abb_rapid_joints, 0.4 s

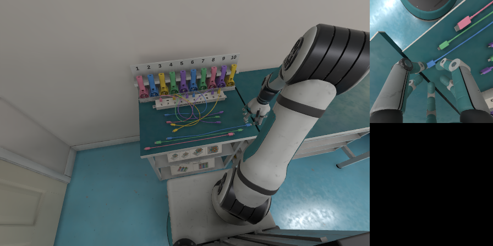R joints 36 24 116 0 41 -37, 441 -277 63, 0 0 -100, 100 2 0, 41, tips 0 -28 147, 27 -9 147, 17 23 146, -17 23 147, -27 -9 147. Torso joints 622. Base. Head -10 56. Camera 12 173 756, 55 -10 -83, -17 -99 0
MoveAbsJ [36.2,23.8,115.7,0.3,40.7,-37.4], vmax, fine, tool0;
g_MoveTo 40.8;
Set_thumb [0.0,-28.3,146.8];
Set_index [27.4,-8.9,146.9];
Set_middle [17.0,22.9,146.4];
Set_ring [-16.8,22.9,146.8];
Set_little [-26.7,-8.6,146.8];
Set_torso [621.8];
Set_base [0.0,0.0,0.0];
Set_head [-9.8,55.8];

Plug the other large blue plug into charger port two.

MoveAbsJ [36.5,28.1,115.7,0.2,36.4,-35.1], vmax, fine, tool0;
g_MoveTo 41.0;
Set_index [27.5,-9.0,146.8];
Set_middle [16.5,23.2,147.2];
Set_ring [-17.0,23.0,146.8];
Set_little [-27.6,-8.4,147.1];
Set_base [0.0,-0.1,0.0];
